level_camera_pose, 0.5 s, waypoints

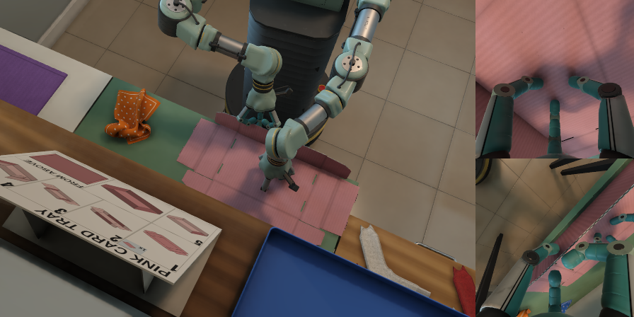R 102 1143 595, -1 93 -38, -19 -37 -91, 10, tips 0 0 146, 17 10 108, -16 10 108. L 140 1175 435, -1 100 -3, -46 -3 -89, 44, tips 0 33 146, 25 -15 144, -24 -14 144. Base. Camera 1191, 3 92 39, 100 -3 0
R525786399499593462481463409010t500500500i500500500m500500500 L535794359499600497454497411044t500500500i500500500m500500500 B500500500

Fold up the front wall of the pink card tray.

R525786398499593462481463409011t500501500 L535794359499600498454498411074t500511501i513493503m485491503
